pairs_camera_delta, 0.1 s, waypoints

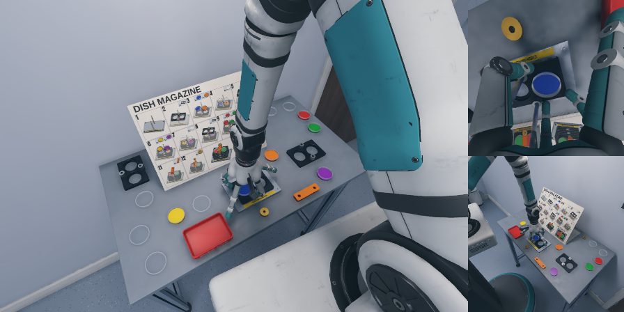R 34 102 750, 0 62 79, -73 -54 43, 74, tips 0 -45 145, 112 -36 130, 26 37 146, -26 36 146, -113 -37 129. Base. Camera 687, 0 -62 -78

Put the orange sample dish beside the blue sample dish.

position x=+0 y=+0 z=-1 rotation rx=-0.4 ry=-0.2 rz=+0.0 grip=-2 thumb thumb_x=+0 thumb_y=+1 thumb_z=+0 index index_x=+2 index_y=-1 index_z=-2 middle middle_x=+0 middle_y=-1 middle_z=+0 ring ring_x=+0 ring_y=+0 ring_z=+0 little little_x=+0 little_y=+1 little_z=+0 | base forward=+0 left=+1 turn_left=+0.0
